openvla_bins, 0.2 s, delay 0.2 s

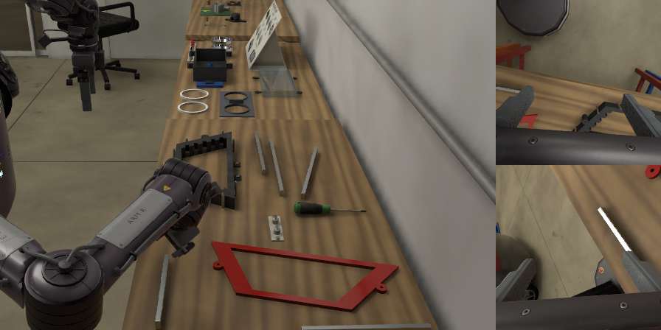R -184 134 1203, -37 31 87, 64 77 0, 110. L -386 -165 1417, -2 89 45, -16 -45 88, 110. Base. Camera 845, 2 -89 -45

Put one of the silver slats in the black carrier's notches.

116 131 144 113 114 95 255 128 128 128 128 128 128 255 128 128 128
